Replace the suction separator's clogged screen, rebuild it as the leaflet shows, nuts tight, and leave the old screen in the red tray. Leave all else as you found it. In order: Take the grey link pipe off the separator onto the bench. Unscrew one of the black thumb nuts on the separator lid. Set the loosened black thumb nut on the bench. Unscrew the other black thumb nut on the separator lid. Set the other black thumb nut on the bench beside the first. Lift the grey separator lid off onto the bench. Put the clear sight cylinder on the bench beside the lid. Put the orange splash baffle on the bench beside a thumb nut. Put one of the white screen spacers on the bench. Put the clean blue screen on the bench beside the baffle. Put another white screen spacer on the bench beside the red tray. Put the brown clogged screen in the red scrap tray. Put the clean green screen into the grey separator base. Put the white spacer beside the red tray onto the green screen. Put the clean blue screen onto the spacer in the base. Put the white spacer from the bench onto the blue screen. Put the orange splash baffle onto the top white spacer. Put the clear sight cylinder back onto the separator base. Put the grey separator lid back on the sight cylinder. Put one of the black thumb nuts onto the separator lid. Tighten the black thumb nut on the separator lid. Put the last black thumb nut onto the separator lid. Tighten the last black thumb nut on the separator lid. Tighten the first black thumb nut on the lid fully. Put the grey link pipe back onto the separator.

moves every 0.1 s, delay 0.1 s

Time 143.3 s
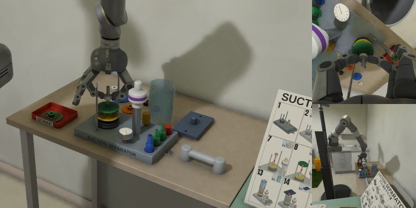C528 R474664563496600500400496497020t500476657i530595677m500519660r470594676e476519500

R500507500t500503499m500496499
Rt500501500m500499500
Rt500499500m500501500
Rt500497500m500502500
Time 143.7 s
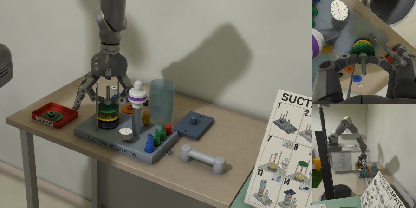C528 R474667563496600500400496497020t500476657i530595677m500519660r470594676e477521501

R500501500t500496500m500503500
Rt500495500m500504499
Ri500515492m500506500r500514493
Rt500498500i500519489m500505500r500517491
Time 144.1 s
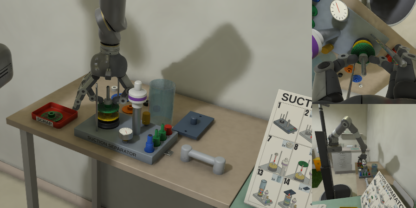C528 R474667563496600500400496497028t500471657i530595676m500523660r470595676e477521501

Ri500519489r500517490
Ri500516489r500516489
Rt500500501i500512491r500513490
Rr500510492
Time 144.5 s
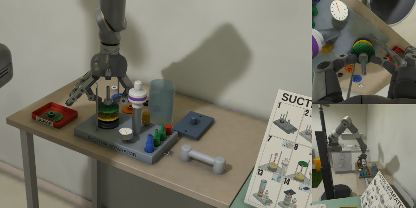C528 R474667563496600500400496497034t500470657i530619662m500527660r470616664e477521501

Ri500504496r500506495
Ri500503497
Ri500503497
R500499500i500505496
R500494500
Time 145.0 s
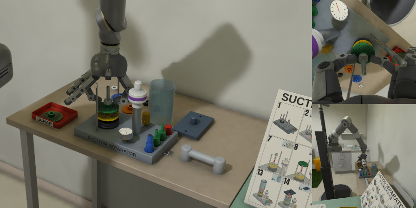C528 R474667563496600500400496497034t500470658i530621660m500527660r470625657e477521501

R499487500i500503497
R499475500
R500465500
R501458501e486477482
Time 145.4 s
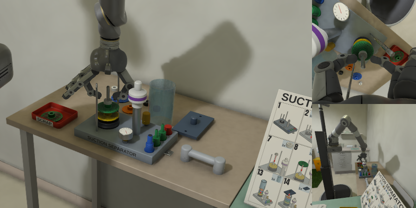C528 R473661563497600500400497497034t500470658i530625657m500527660r470625657e474517499

R501457504500502500500e486479484
R502463513500503500500
R503472523499503501500
R504485535499503501500
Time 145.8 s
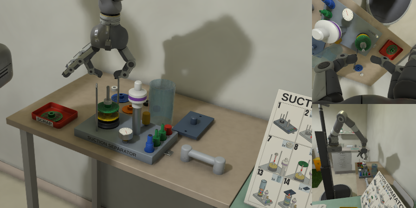C528 R474643566497600501400497499034t500470658i530625657m500527660r470625657e468507493

R506497544500503500500
R506508548500504500500
R506515548500505500500e510528537
R506521545500504499500e509531536
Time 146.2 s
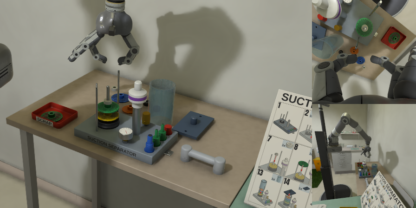C528 R476641584496600500400496505034t500470658i530625657m500527660r470625657e470513505

R507526543501504499500
R506530541501504499500
R506533538501504499500
R505536536501504499500
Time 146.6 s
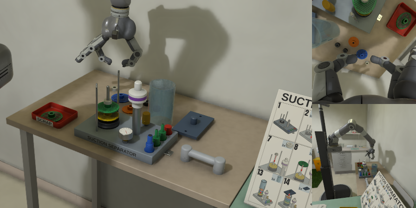C528 R478652603496600500401496511034t500470658i530625657m500527660r470625657e472527522

R505539533501504499500
R505542528501504499500
R504542523501504499500
R503539516501503499500e499537516
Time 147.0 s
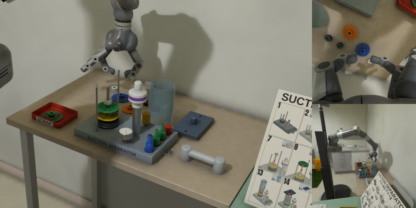C528 R479669618496600500402496517034t500470658i530625657m500527660r470625657e471545537

R502534510501503499500e500531509
R501527505e499521506
R500519502501501499500e499513504
R501511500501501500500e500506500
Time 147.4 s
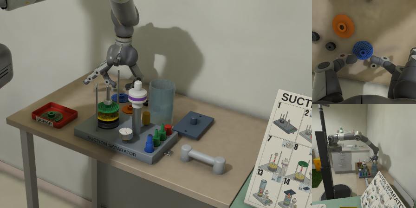C528 R480684623496600500402496522034t500470658i530625657m500527660r470625657e469559543

R501505499
R501501500
hold
R500500500
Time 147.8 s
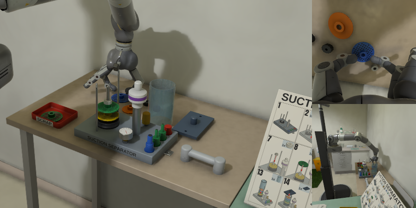C528 R480687623496600501403496523034t500470658i530625657m500527660r470625657e469561543

hold
hold
R500503500
R500507500
R500510500
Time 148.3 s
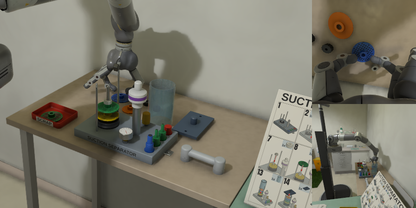C528 R480687623496600501403496523034t500470658i530625657m500527660r470625657e469561543

R500511500
R499509500
R500506500
R500503500
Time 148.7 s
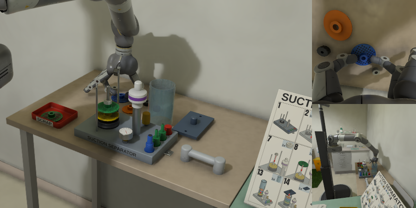C528 R480692623496600501403496523034t500470658i530625657m500527660r470625657e469565544

hold
Rt500504500m500496500
Rt500505500m500495500
Rm500495500
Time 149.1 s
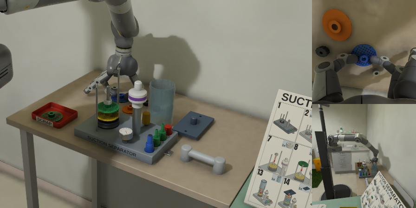C528 R480692623496600501403496523031t500472658i530625657m500526660r470625657e469565544

Rt500504500m500495500
Rm500495500
Rt500503500m500501500
Rt500503500m500502500
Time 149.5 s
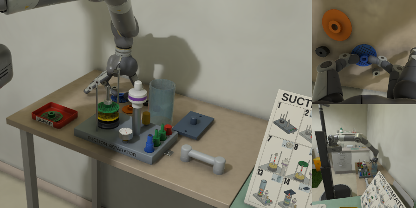C528 R480692623496600501403496523021t500476658i530625657m500520660r470625657e469565544

Rt500504500
Rt500504500
Rt500504500
Rt500504500
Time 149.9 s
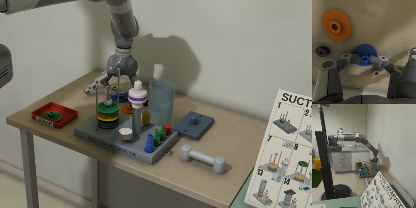C528 R480692623496600501403496523020t500480658i530625657m500523660r470625657e469565544

Rt500499499m500498499
Rt500499499i500495504m500496498r500496504
Ri500493506r500493506
Ri500493506m500497499r500493506
Ri500493505
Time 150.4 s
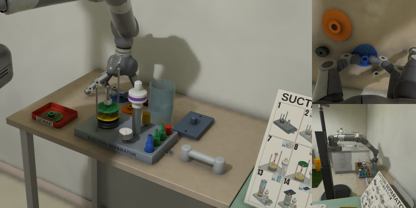C528 R480693623496600501403496523019t500480658i530621660m500522659r470622660e469565544

Ri500493505r500495504
R500499500t500502499i500494505m500497499
R500493500t500503499i500493505m500496499r500494504
R500485499i500492505r500494504
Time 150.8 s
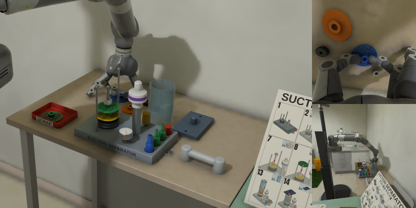C528 R480692623496600501403496523019t500479657i530613666m500521659r470615665e469565544

R500472498500498500500i500493504m500496499r500492505
R499460496500497500500t500503499i500492505m500495498r500492505
R499451491500496500500i500492505r500492505e505463484
R498448486500496500500i500493504r500493504e505460479
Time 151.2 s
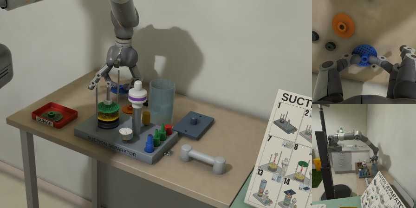C528 R480681622497600501402497520018t500480657i530605671m500521660r470607670e470555542

R498450479499496500500i500496502r500495503
R497452473499496501500
R496455468499496501500i500498500r500497501
R496459463499496501500
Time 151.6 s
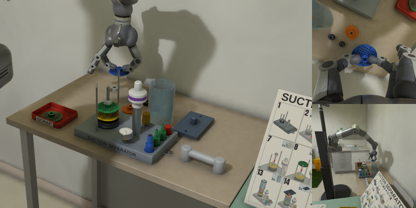C528 R479659614497600501401497514018t500480658i530598675m500521660r470600674e471536530

R495465459499496500500i500498501e499463461
R494469456500496500500i500498501r500497501e497466459
R494475452500495501500
R494481448499495501500
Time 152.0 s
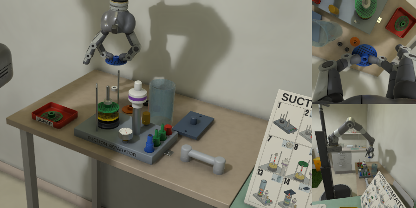C528 R477643596498600501400498508018t500480658i530596676m500521660r470597675e471519513

R494490447499496501500
R494499449499496501500
R495510456499497501500e499492473
R496518467499497501500e504501482
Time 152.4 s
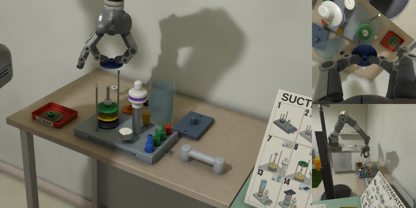C528 R475638573497600501400497501018t500480658i530595676m500521660r470595676e467507496

R497521481
R499519492499498500500
R499513497
R499507499
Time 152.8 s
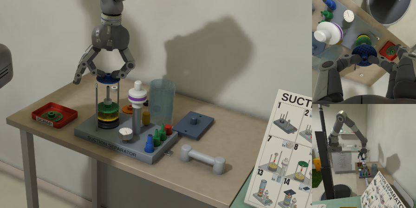C528 R475646563497600500400497497018t500480658i530595676m500521660r470595676e469508492

hold
hold
hold
R500504500
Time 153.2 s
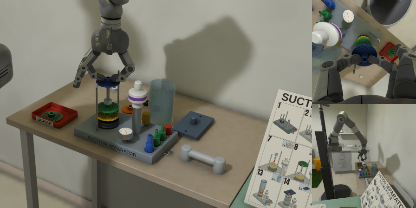C528 R474648563497600500400497497018t500480658i530595676m500521660r470595676e470509493

R500510500
R500513500
R500515500
R500517500
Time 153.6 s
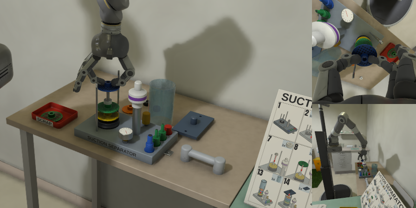C528 R475652563497600499400497497018t500480658i530595676m500521660r470595676e471511495

R500517501
R500517500
R500515500
R499512499
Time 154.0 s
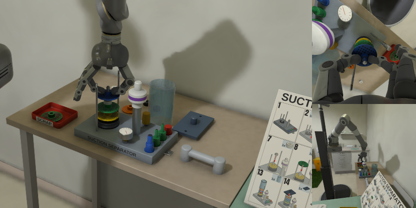C528 R475660563497600499400497497018t500480658i530595676m500521660r470595676e474516498

R499508500m500496499
Rt500501500m500499500
Rt500499500m500501500
Rt500498500m500502500
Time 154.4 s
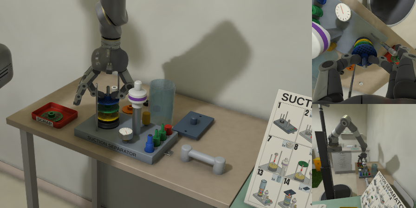C528 R474663563497600500400497497019t500480658i530595676m500522660r470595676e475518500

Rt500496500m500503500
Rt500495500m500504499
Rt500492500i500515492m500505500r500514492
Ri500517491r500517491
Ri500517490r500517490
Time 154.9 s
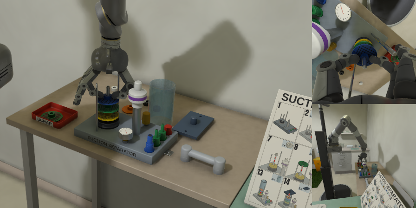C528 R474663563497600500400497497028t500475658i530597675m500526660r470598675e475518500

Ri500516489r500515490
Ri500513490r500513490
Ri500510492
hold
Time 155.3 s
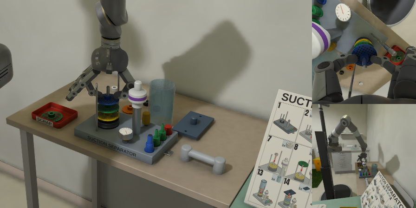C528 R474663563497600500400497497034t500471658i530620661m500528660r470619662e475518500

Ri500504496r500503498
Ri500502498
R500499500
R500494500i500503497
